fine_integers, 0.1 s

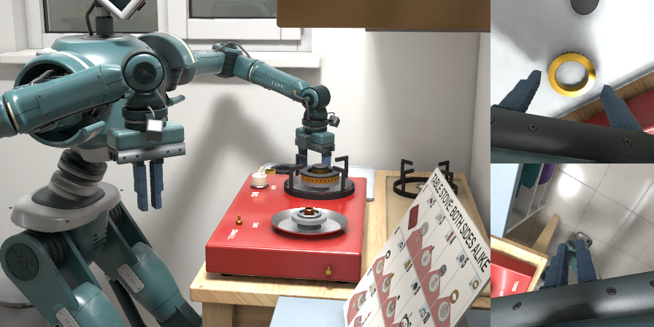R 328 -403 237, 1 0 -100, -65 -76 0, 12. L 371 461 51, -1 0 -100, 80 -60 -1, 83. Base. Camera 856 -1412 602, -33 91 -26, 94 34 -1
32764,-40254,23748,-29436,10897,-99,1191,37090,46085,5112,-28017,-14072,61,8267,0,0,0

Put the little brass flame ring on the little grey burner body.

32763,-40259,23746,-29436,10900,-99,1191,37089,46085,2612,-28012,-14083,45,8267,-1,1,-3
